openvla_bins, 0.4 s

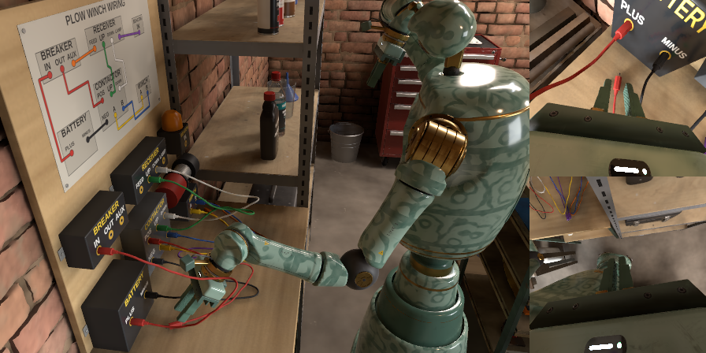R 312 -275 1226, -34 80 49, 6 -50 86, 6. L -189 308 964, -60 78 19, -34 -47 81, 23. Base. Camera 794, 0 -87 -50

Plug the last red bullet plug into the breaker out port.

128 128 128 128 128 128 19 118 141 132 128 124 125 54 128 128 128
